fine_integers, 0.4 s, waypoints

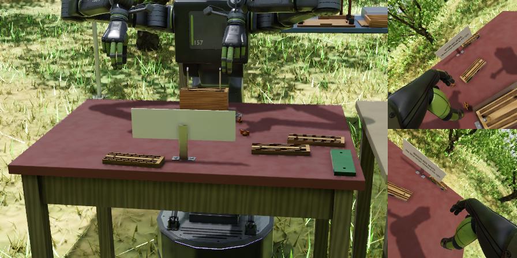R 418 -262 218, 0 0 -100, 100 0 0, 69, tips 15 5 125, 24 89 126, 6 89 126, -10 40 66, -21 39 60. L 352 93 195, -2 -3 -100, -100 2 2, 69, tips 15 -4 124, 24 -89 125, 7 -89 125, -10 -40 66, -21 -39 60. Base. Camera 2212 276 616, -93 -15 -32, -16 99 -2
41783,-26197,21765,22148,22246,23,6942,1485,461,12476,2399,8905,12580,649,8902,12579,-977,4005,6573,-2144,3865,5983,35160,9261,19542,21749,-22154,58,6945,1510,-448,12448,2388,-8881,12511,656,-8905,12511,-953,-4008,6555,-2111,-3909,5963,0,0,0

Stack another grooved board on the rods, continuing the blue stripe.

41757,-26190,21762,22145,22235,1,6971,1495,401,12478,2323,8949,12573,643,8991,12577,-985,4024,6531,-2121,3859,5988,43086,21193,14456,21463,-22492,205,6995,1516,-443,12451,2385,-8899,12510,652,-8923,12513,-957,-4010,6553,-2135,-3958,5892,1,-6,2
